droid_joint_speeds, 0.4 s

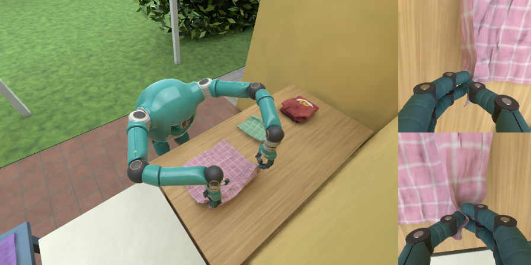R joints 119 58 -71 80 -86 95 -125, 614 -167 892, 7 0 -100, 99 -9 7, 0, tips 0 -7 146, 12 4 147, -12 4 147. L joints 137 53 -98 68 -68 85 -137, 642 156 917, 6 -1 -100, -100 -3 -6, 0, tips 0 4 146, 12 -1 146, -12 -4 147. Torso joints 336. Base. Camera 811 -430 1763, -49 42 -76, 63 77 2

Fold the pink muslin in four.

[-0.01, 0.19, 0.05, 0.42, -0.01, -0.02, 0.24, 1.00, 0.000, 0.000, 0.000, 0.000, 0.000, 0.000, 0.000, 0.000, 0.000, 0.10, 0.26, 0.03, 0.55, -0.05, -0.05, 0.29, 1.00, 0.000, 0.000, 0.000, 0.000, 0.000, 0.000, 0.000, 0.000, 0.000, 0.000, 0.000, 0.000, 0.000]
